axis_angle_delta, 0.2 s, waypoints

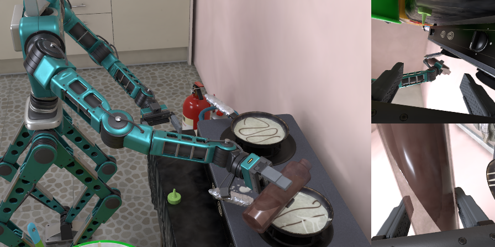R 621 -704 915, 53 -84 0, 29 18 -94, 69. L 407 -166 745, 21 -97 -8, 98 21 0, 94. Camera 182 -1557 1752, 17 81 -57, 98 -19 2

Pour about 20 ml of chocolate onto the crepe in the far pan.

right position: 0.3 -0.4 -0.2; rotation: -0.46 0.89 0.01 1.3; gripper: 5.9
left position: 0.0 0.0 0.0; rotation: -0.86 -0.28 -0.43 0.1
